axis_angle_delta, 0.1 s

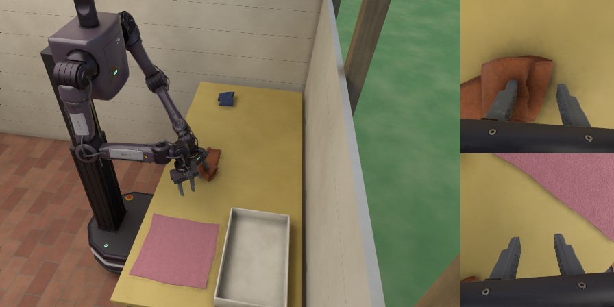R 464 -238 118, 11 -14 -98, -78 -63 0, 42. L 489 -36 36, 35 4 -94, -46 -86 -21, 49. Base. Camera 780 -1223 1280, -10 73 -68, 99 16 3

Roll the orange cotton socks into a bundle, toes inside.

right position: 0.0 0.0 0.0
left position: 0.3 -0.3 -1.2; rotation: -0.21 -0.01 -0.98 2.6
base: 0.0 0.0 0.0
